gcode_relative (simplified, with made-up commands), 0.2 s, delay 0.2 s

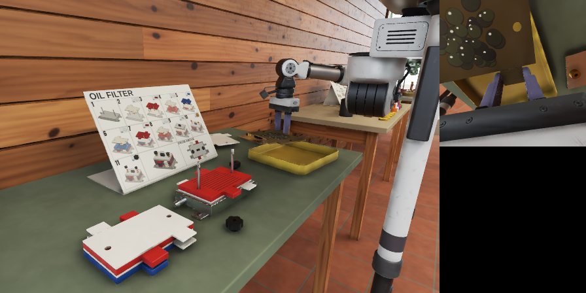R 541 -121 110, 0 1 -100, 93 -36 0, 35. Base. Camera 96 832 346, 59 -76 -29, -79 -62 2

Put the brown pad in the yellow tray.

G91 G1 X-3.3 Y-19.6 Z-19.7 A-0.1 B0.3 C3.3 S24.6
